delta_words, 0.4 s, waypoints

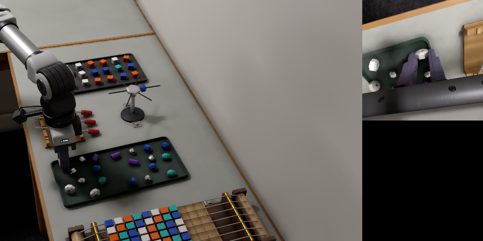R -212 905 932, 0 100 0, -33 0 94, 20. Base. Camera 930, 5 64 77, 100 -7 0

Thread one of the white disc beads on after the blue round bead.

R right 1 up 16 away 1 tipaway 0 close 20 B500500500
